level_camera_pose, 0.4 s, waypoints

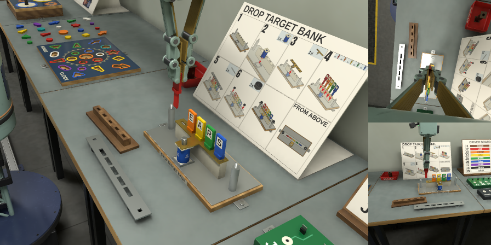R 5 319 701, -2 100 1, 85 1 53, 4. Base. Camera 506, 3 54 84, 100 -6 0
R501580425498600501585501553004 B500500500

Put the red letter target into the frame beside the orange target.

R506587423499600500585501552000
